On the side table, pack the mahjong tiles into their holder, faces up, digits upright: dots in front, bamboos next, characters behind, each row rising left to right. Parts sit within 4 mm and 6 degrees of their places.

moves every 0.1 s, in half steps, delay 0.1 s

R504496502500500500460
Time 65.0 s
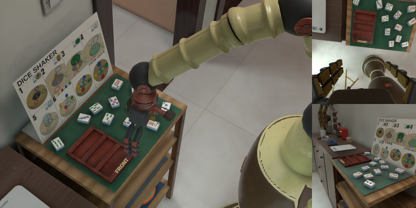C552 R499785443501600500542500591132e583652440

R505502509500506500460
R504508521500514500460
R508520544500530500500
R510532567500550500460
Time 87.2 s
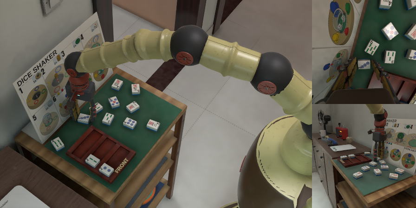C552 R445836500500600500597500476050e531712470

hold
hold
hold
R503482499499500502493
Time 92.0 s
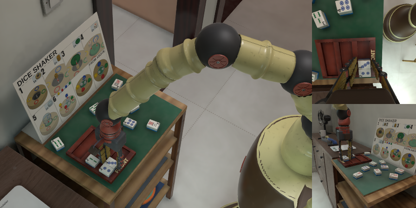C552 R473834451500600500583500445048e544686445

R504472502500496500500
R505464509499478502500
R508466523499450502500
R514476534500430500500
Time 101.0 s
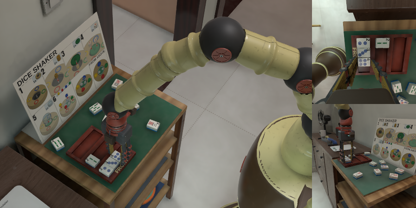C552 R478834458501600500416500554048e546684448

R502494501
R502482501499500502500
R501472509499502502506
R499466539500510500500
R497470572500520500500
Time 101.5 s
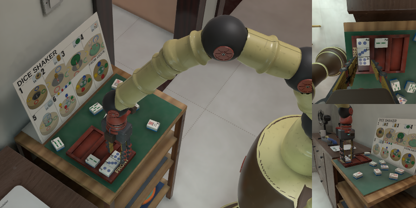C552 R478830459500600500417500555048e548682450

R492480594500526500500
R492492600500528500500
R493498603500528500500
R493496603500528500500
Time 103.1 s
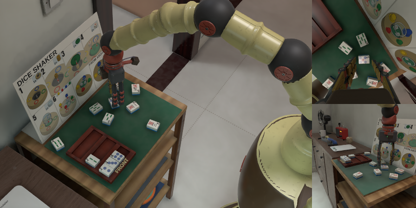C552 R472830519500600500460500592054e546695480

R502500501
R501508498
R501516498
R503522499
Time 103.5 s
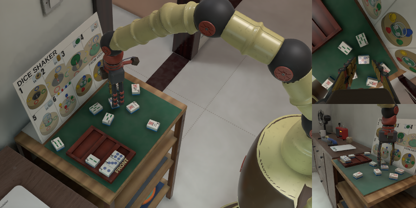C552 R472831519500600500460500592054e546696480

R502522501500500500482
R502512501
R503502499
R504498500
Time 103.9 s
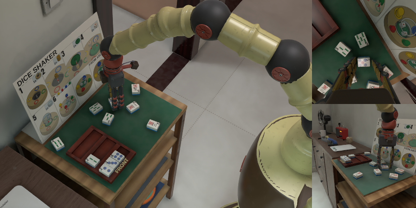C552 R472836519500600500460500592054e544699481

hold
hold
hold
hold
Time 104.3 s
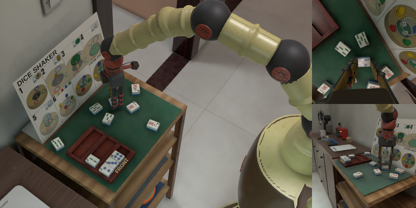C552 R472836519500600500460500592041e544699481

R502484501500500500493
R502468496500498500504
R506446481500492500500
R511438461500486500500
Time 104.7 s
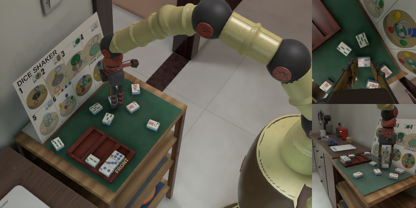C552 R472833518500600500459500591041e545697480

R516454433500478500500
R520480413498474499500
R520496402498472499500
R520498402498472499500
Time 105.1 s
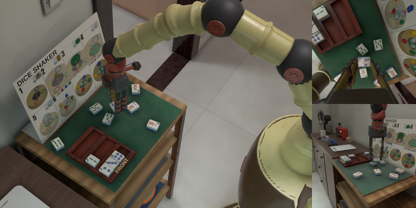C552 R475825503500600500444500583041e549687472

R521498405500472500500
R523496406498472499500
R521496407498472499500
R519498411498472499500
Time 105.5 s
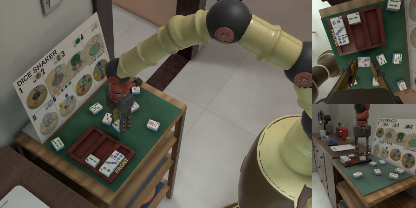C552 R479825482500600500428500569041e551681461

R518500423498476499500
R516502440498482499500
R511504463497490501500
R506506481499494502500
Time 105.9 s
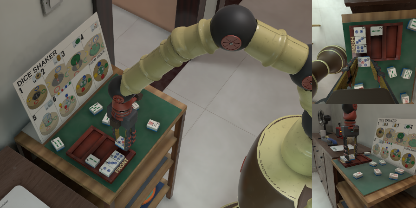C552 R482826466500600500417500556041e552679453

R503506493
R503504497
hold
hold
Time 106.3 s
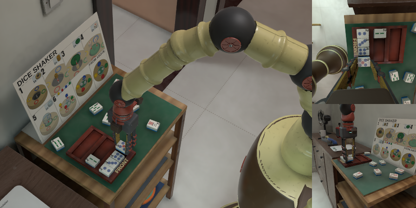C552 R483828464500600500416500555041e552679451

hold
R502498501
R502504501
R502508501
R502508501
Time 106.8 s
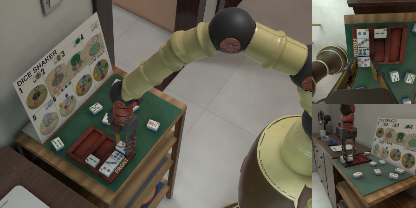C552 R483829464500600500416500555041e551680451

R500506500
R501506498
R501506498
R503508499
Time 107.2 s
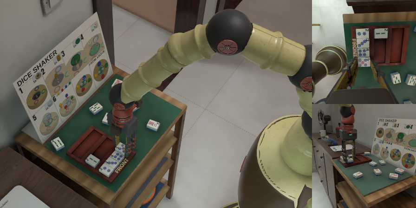C552 R482831464500600500416500555041e550681451

R503508499
R502510501
R502508501
R502504501
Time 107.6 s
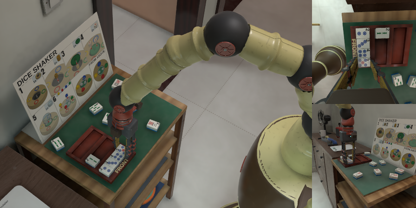C552 R482834464500600500416500555041e549683451

R502502501
hold
hold
R502496501
hold
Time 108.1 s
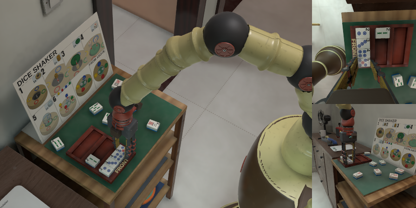C552 R482834464500600500416500555041e548683452

hold
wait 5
R504496502500500500510
R504496502500500500507
hold
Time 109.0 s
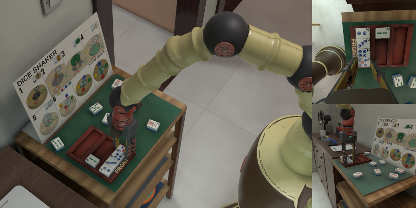C552 R482834464500600500416500555041e549683452

hold
hold
hold
R502494501
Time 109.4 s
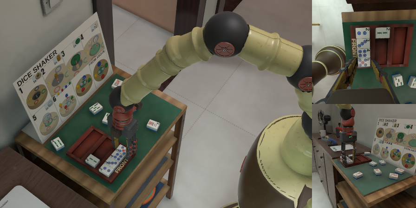C552 R482834464500600500416500555049e549683452

R502486501
R500474504500506500506
R492466525500530500500
R480466548498554499500
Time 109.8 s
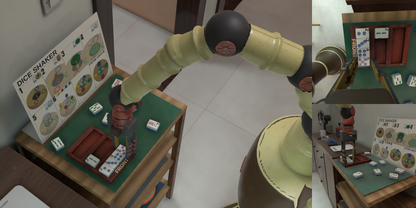C552 R482832464500600500417500556048e550682451

R472478564498568499500
R469490571500572500500
R469496571500574500500
R471496572500576500500
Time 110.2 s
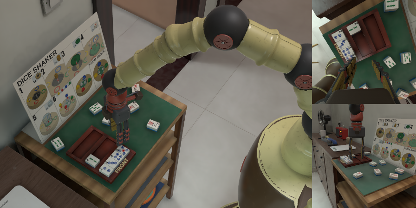C552 R476828476500600500452501588054e548683458

R473498571502574501500
R472498569502570501500
R477502557501560503500
R481506546501548503500
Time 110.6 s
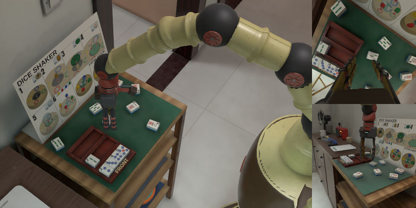C552 R469828492501600500506500600054e545689466

R491508529500532500500
R497508514500520500500
R500504506
hold
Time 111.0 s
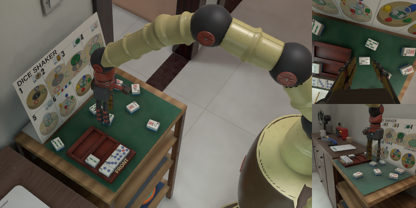C552 R466830499501600499532500595054e543693470

hold
hold
R501506503
R498516504500502500500
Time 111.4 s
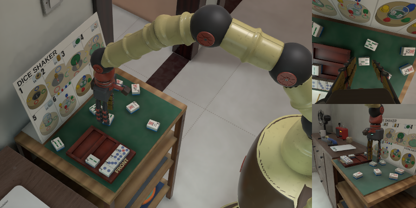C552 R466830499500600500533500594054e543694470

R501524503
R502522501500500500482
R502514501
R502504501
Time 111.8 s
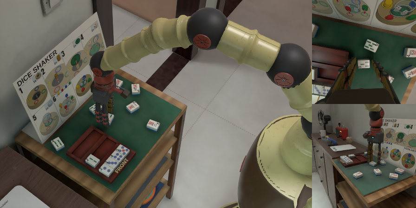C552 R466836499501600500534500594054e541698471

R502498501501500503500
hold
hold
hold
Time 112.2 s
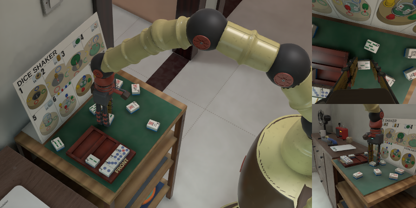C552 R465836499500600500534500594041e541698470

hold
R504496502500500500493
R504496502500500500504
hold
hold
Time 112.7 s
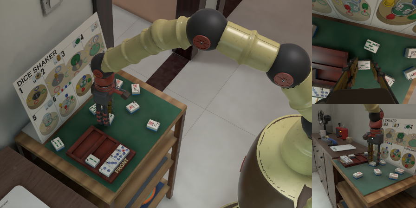C552 R465836499500600500534500594041e541698471

R503482499
R503468497500504500500
R502450490500522500500
R502444479498544499500
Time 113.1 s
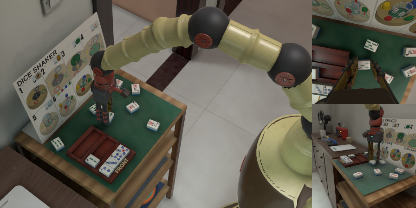C552 R466832499500600500537500593041e542695470

R497454464498560499500
R495474448498570499500
R494490441500574500500
R496496442500574500500
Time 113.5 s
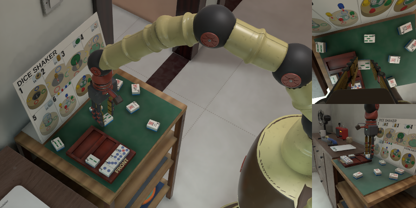C552 R464825490500600500575500566041e544690465

R497496443497574501500
R497496443497574501500
R497496443500574500500
R496496440500574500500
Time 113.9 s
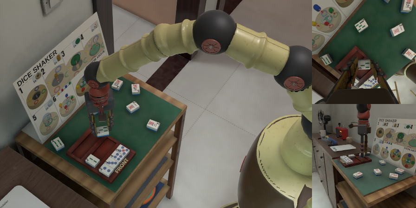C552 R463825477500600500599500517041e543688459

R496496442497572501500
R497498445497568501500
R497500454497560501500
R497500464499548502500
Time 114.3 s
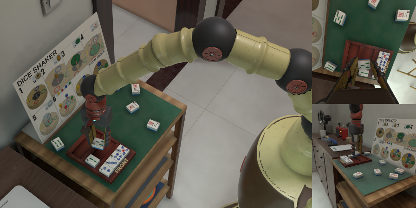C552 R462825465500600500594500465041e542688452

R499502476500532500500
R502504486500520500500
R502506494
R503504499
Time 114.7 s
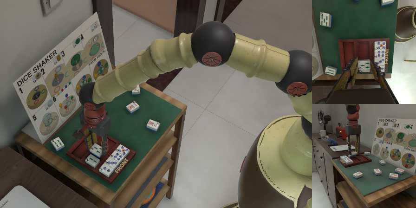C552 R461827460500600500584500445041e542689449

hold
hold
R502496501500502500500
hold
